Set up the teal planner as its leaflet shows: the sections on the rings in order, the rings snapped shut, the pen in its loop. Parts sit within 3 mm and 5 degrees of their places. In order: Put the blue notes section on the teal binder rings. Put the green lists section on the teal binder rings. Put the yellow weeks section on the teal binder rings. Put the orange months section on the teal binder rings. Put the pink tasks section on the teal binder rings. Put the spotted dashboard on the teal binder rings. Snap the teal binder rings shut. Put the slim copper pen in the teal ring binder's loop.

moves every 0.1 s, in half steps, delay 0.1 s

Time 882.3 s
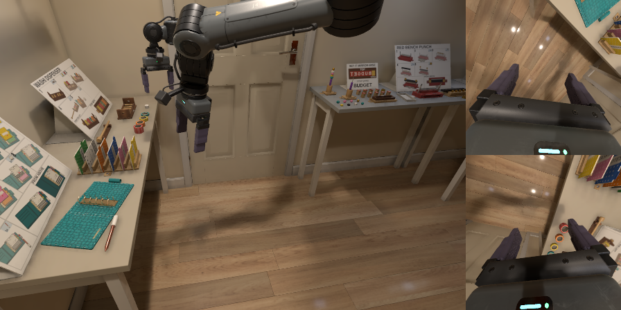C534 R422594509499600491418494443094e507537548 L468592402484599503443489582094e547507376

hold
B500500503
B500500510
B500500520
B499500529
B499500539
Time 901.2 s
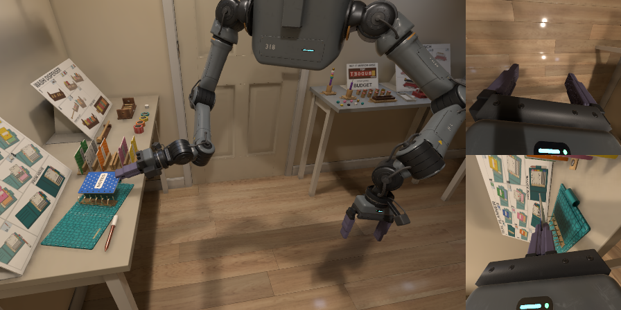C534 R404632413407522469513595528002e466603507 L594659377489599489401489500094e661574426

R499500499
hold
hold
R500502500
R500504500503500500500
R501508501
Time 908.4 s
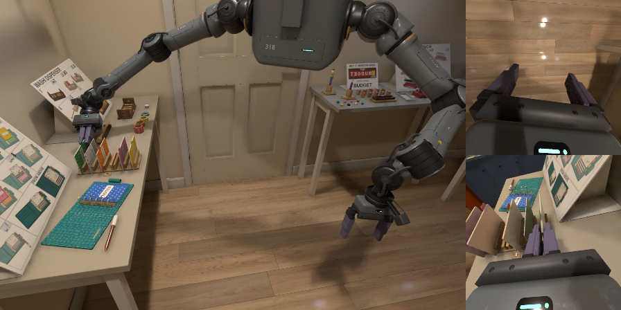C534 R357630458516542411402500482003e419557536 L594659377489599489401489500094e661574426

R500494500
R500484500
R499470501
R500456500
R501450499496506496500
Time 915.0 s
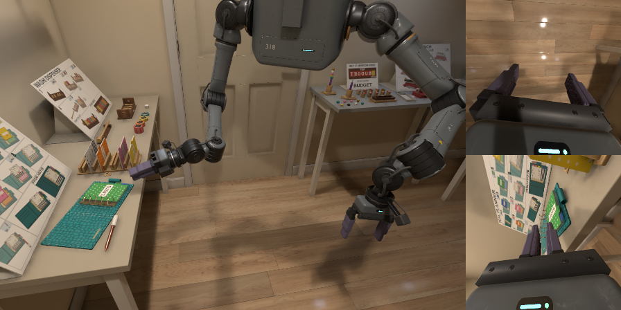C534 R415633418410519461503592539016e478608515 L594659377489599489401489500094e661574426

R510478524516470521500e444484576
R506478525516470521500
R499476530515472519500
R498476531515472519500
R497476533515470519500
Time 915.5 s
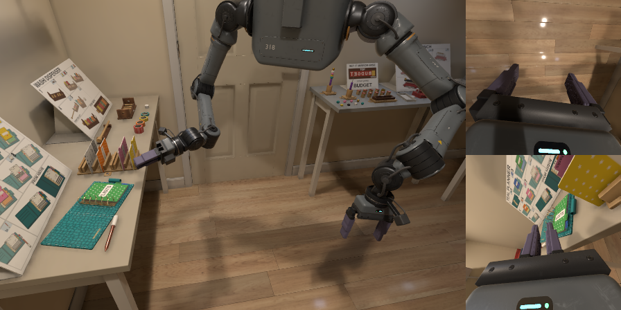C534 R416627425421511440474583549016e463603536 L594659377489599489401489500094e661574426

R492476534515470519500
R490476534515470519500
R488476536515470519500
R488478536515472519500
R487478537515472519500
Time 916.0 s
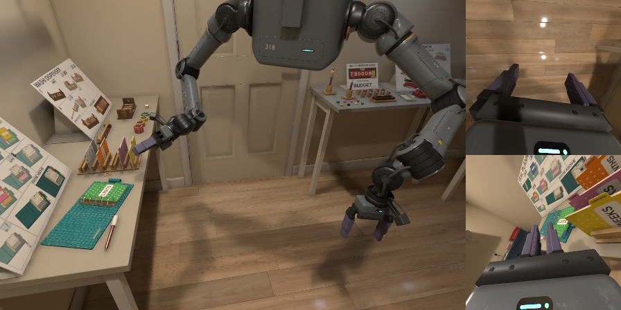C534 R414621435439508421446568549016e445586555 L594659377489599489401489500094e661574426

R484478537517472519500
R484480537517470519500
R484482537515470519500
R484484537515472519500
R482486536515472519500
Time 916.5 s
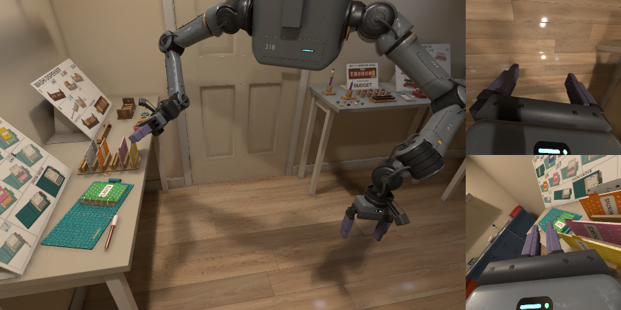C534 R410615446461511409422549539016e428559562 L594659377489599489401489500094e661574426

R482488536515472519500
R484490534516472518500
R484494534516470518500
R485498533515470519500
R487500531515472519500
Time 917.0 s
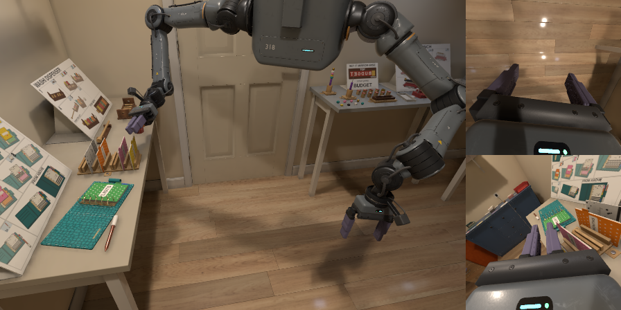C534 R406613456485521403406528521016e419534558 L594659377489599489401489500094e661574426

R488506530515472519500
R488510527515472519500
R489516526516472518500
R492522523516470518500
R493530519515472519500
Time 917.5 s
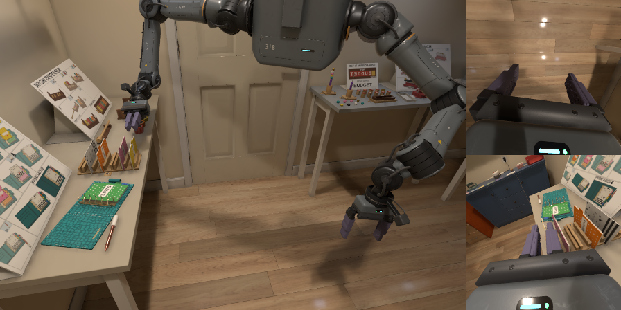C534 R403615463506534406400509497016e417523553 L594659377489599489401489500094e661574426

R498536514513476518500
R500544508507486510500
R500550503503496503500
R501542501
R500526500
